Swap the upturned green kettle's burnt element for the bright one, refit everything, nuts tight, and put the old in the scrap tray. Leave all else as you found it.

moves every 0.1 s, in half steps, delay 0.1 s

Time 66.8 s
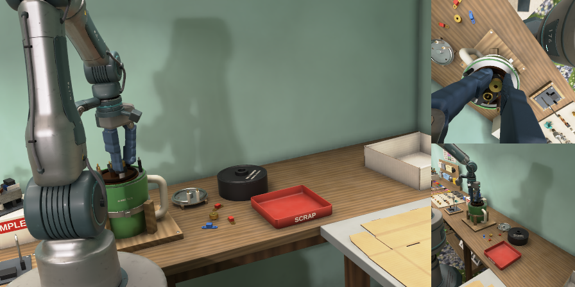C519 R423621582500600500435500424022e418502504

R499498498500500500510
R498498497
hold
hold
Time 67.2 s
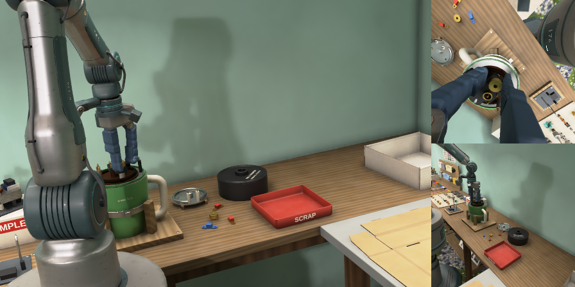C519 R423621581500600500435500424032e418502504

R501496497
R501484497
R499470498
R499470498
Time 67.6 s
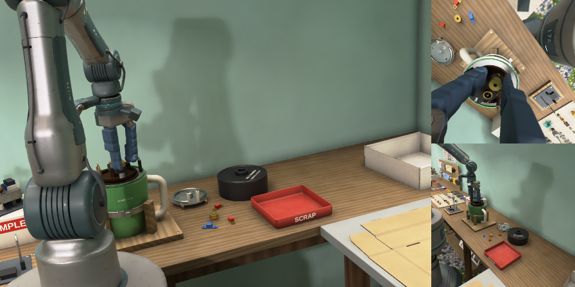C519 R423619581500600500435500424032e418502503

R498478501501506502500
R491488520503538517500
R485496536505566530500
R490506530503554524500
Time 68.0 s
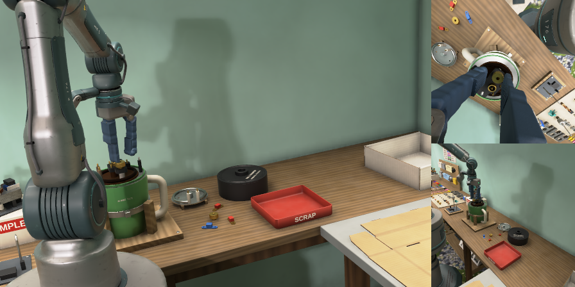C519 R422615584493600502423496437032e418502501

R495510510
R496508498
R498508497
hold
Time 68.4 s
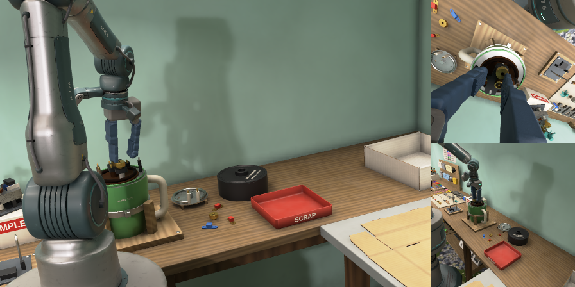C519 R421617587486599505414490450032e420502505

hold
R508508495
R517508497
R519508504
R516508514
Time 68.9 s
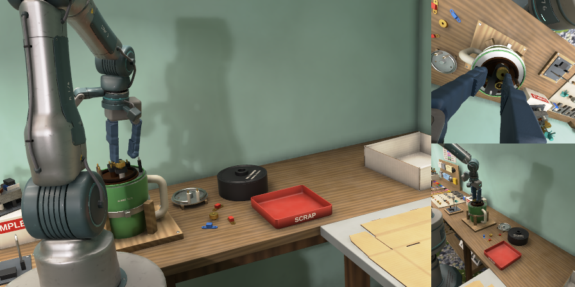C519 R422617587486599505414490450032e420502505

R506508520
R492508521
R481510512
R476508499
